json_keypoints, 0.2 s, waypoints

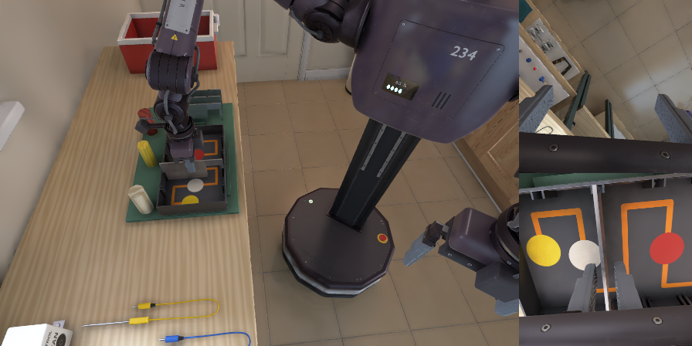R 386 -429 897, 0 0 -100, -79 -61 0, 19. L 452 148 1107, 0 0 -100, 0 100 0, 110. Base. Camera 690 -22 1500, -50 -31 -80, -54 84 1
{"right": {"points": [386.8, -429.5, 1017.2, 401.7, -417.1, 897.2, 371.2, -440.8, 897.2]}, "left": {"points": [451.9, 147.5, 1226.7, 451.6, 212.8, 1106.8, 451.6, 82.8, 1106.5]}, "base": [0.0, 0.0, 0.000]}

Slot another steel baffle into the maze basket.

{"right": {"points": [385.6, -429.2, 1041.0, 400.5, -416.8, 921.0, 370.0, -440.5, 921.0]}, "left": {"points": [451.8, 147.8, 1226.8, 451.4, 212.9, 1106.9, 451.4, 82.9, 1106.7]}, "base": [-0.1, -0.1, 0.000]}
